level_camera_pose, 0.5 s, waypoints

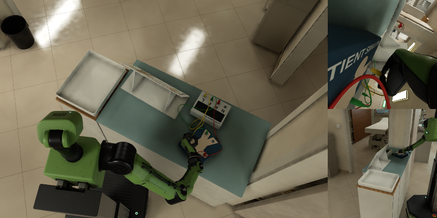R 229 1603 521, 49 20 85, -87 1 50, 0, tips 17 37 106, 19 53 109, 6 45 65, -10 42 58. Base. Camera 2526, 3 92 39, 100 -3 0
R557901380549520585413501550000t500500500i500500500m500500500r500500500 B500500500

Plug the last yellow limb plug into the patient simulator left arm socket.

R557901379549510586413501549000t502509496i502493495m500500498r500501498 B500500499
